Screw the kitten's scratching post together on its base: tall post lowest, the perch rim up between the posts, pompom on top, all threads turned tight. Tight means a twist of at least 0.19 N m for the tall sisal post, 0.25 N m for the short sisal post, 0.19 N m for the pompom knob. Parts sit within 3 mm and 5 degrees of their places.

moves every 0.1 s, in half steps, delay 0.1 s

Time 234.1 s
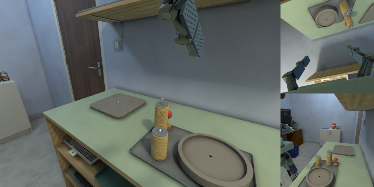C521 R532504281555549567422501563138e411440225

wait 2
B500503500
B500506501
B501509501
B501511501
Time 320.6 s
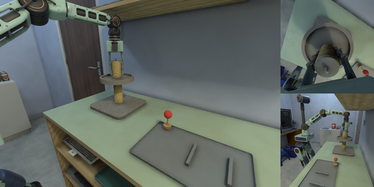C521 R463541455500600501600500491056e394469400

R498500496498614499500
R498500496497614500500
R498500496496614499500e489516517
R497500498496614499500
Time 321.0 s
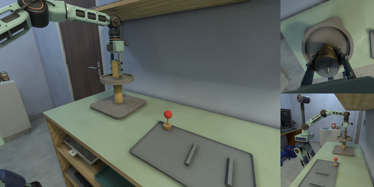C521 R463541455500600501561501420056e392471402

R497500498496616499500
R497500498496614499500
R497500498496612499500e489518517
R497500498496612499500
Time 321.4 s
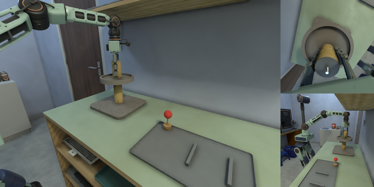C521 R463541455500600502480502402056e390473404

R498500499496612499500
R498500499496614502500
R498500499496612502500e501522511
R498500499498612503500
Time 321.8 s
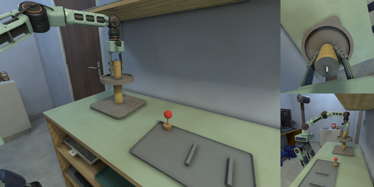C521 R463541454501600501414501450056e388476407

R498500499499612502500
R498500499499604502500e504518511
R500500500499568502500
R500500500499530502513
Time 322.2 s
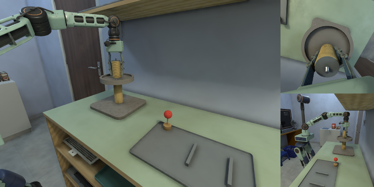C521 R463541454501600500402501518056e387479409

R500500500499510502500
R500500500500498503500
R500500500502454501500
R500498500502406501500
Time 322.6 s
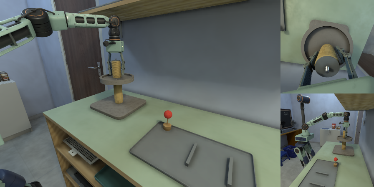C521 R463541455500600500400500509069e388479408

R498500499500384500500e505488494
R501500498500380500500
R500500500500380500500
R500500500502382501500e505490491
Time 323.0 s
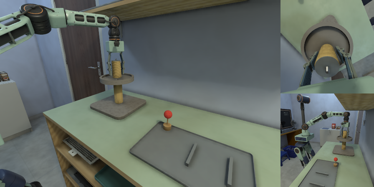C521 R463541454500600500430500429069e389475406

R500500500502380501500
R500500500500382500500
R500500500500382500500
R500500500499382502500
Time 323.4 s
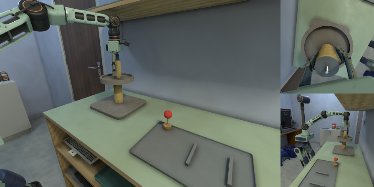C521 R463541454501600500511500401069e391473404

R500500500499380502500e509492492
R500500500502382501500
R500500500502380501500
R500498500502380501500
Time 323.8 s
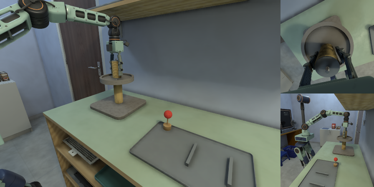C521 R463541454500600500584500446069e393470401

R500500500500380500500e507494491
R500500500500380500500
R499500502500380500500
R500500500502380501500
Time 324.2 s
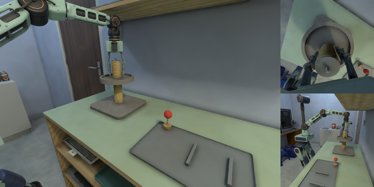C521 R463541455501600500595499532069e395468399

R500500500500380503500
R500500500500384500500e509494492
R500500500500390500500
R497500500502404501478
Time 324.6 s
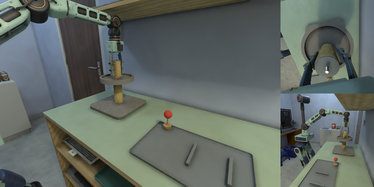C521 R463541454500600500536500593069e398467396

R501500498502438501500
R501500498500470500500
hold
hold
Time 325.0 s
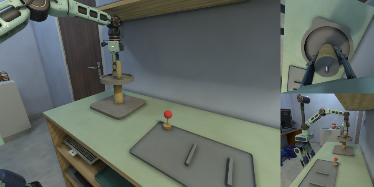C521 R463541455500600500507500600056e399466395

R498500499500546500500
R498500499498592499500
R498500499498612499500e485510519
R500500497497612500500
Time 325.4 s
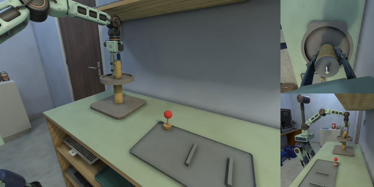C521 R463541455501600501558499582056e397467396

R500500497497610500500
R500500497497612500500
R498500499498612499500
R498500499498612499500e487510517
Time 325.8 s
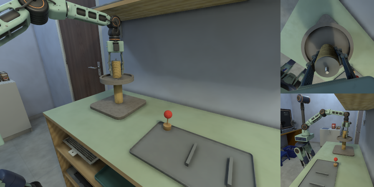C521 R463541455500600500599500513055e395469399

R500500497498612499500
R500500497498612499500
R500500497498610499500
R498500499498610499500e488514516
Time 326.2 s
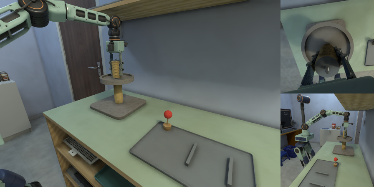C521 R463541455500600501576500435055e393470401

R498500499498612499500
R498500499497610500500
R498500499497610500500
R498500499497612500500e487518513
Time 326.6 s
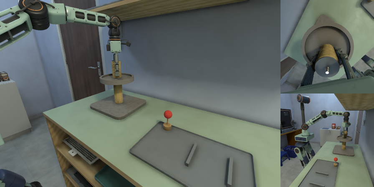C521 R463541455500600501504501400055e391473404

R498500499498610499500
R498500499496612499500
R498500499497612500500
R498500499497610500500
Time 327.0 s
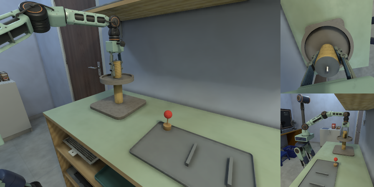C521 R463541455501600501429501430055e389475406

R498500499497610500500e499518512
R498500499499610502500
R498500499499612502500
R498500499499606502500e498516509
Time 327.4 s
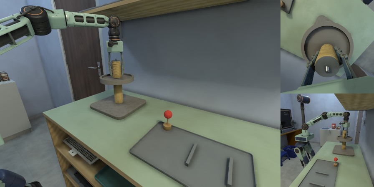C521 R463541455501600500400501505055e388478408

R498500499499568502500
R498500499500530500513
R498500499500510500500
R500500500500498500500
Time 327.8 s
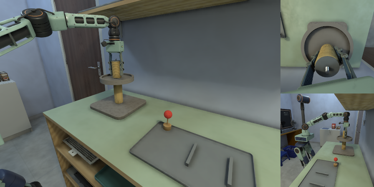C521 R462541454501600500407500537068e387479409

R503500500499454502500
R501500498499406502500
R500498500502384501500e503488492
R500500500502380501500
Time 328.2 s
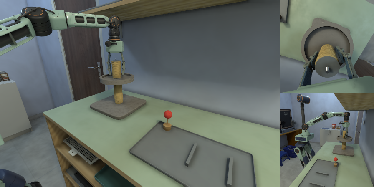C521 R463541454500600500402500481069e388478408

R500500500500382500500
R500500500502382501500
R500500500502382501500e506490489
R500500500500382500500
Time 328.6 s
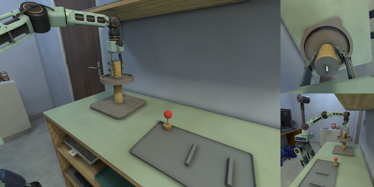C521 R463541454500600500453500412069e390475406

R500500500500380500500
R500498500502380501500
R500500500502382501500e507490491
R500500500500382500500
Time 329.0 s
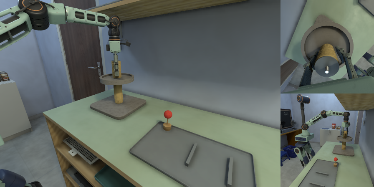C521 R463541454500600501539501408069e391472403

R499500502500380500500
R500498500500380500500
R501500498500382500500
R500500500499382502500e509494492
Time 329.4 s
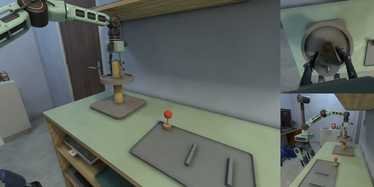C521 R463541454500600500596500473069e393469400

R500500500499380502500
R500502500502380501500
R500500500502382501500
R500500500500384500500e509494489
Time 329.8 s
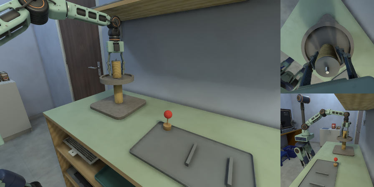C521 R463541454500600500581500558069e396468397

R499500502500402500500
R500500500502424501478
R500500500502454501500
R500500500500476500500
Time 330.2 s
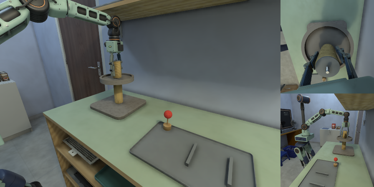C521 R463541454500600500536500593059e398467396

hold
hold
hold
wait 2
R497500498499546502500
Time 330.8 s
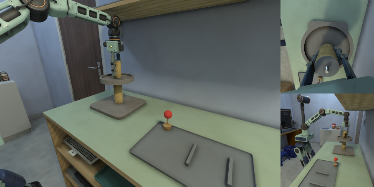C521 R463541455501600500533499595056e398466395

R497500498500592500500
R497500498498610499500e487508517
R498500499498610499500
R498500499498612499500
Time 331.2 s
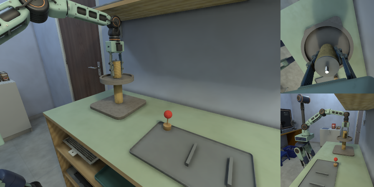C521 R463541455500600500582499557055e395468398

R498500499500612500500
R498500499498610499500e487512517
R498500499498610499500
R498500499498610499500
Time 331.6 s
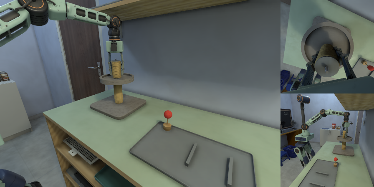C521 R463541455500600500598500479055e393470401

R498500499498610499500
R498500499498610499500e489514514
R498500499498608499500
R498500499498610499500
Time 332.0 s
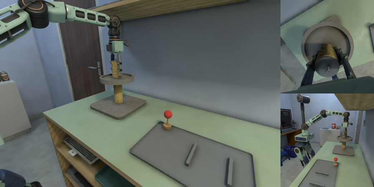C521 R463542455500600501551501414055e391472403

R500500497498610499500
R500500497497610500500e493516515
R500500497497608500500
R500500497497610500500
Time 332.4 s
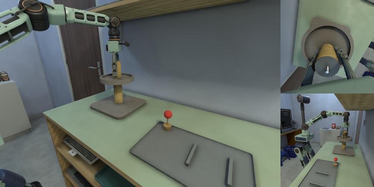C521 R463542455500600501472501404055e389474406

R500500497497610500500
R500500497497608500500e496520512
R500500497497604500500
R500500497497580500500
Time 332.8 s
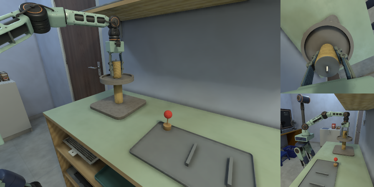C521 R463542455500600501411501454055e388477408

R500500497497556500500
R500500497497542500500
R500500497499538502500
R500500497500538500500
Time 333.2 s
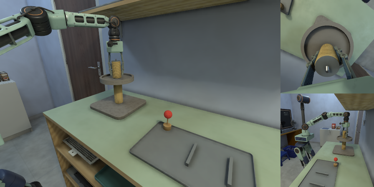C521 R463542455501600500400501494055e388478408

R500500497500536500500
R500500497499522502500
hold
hold
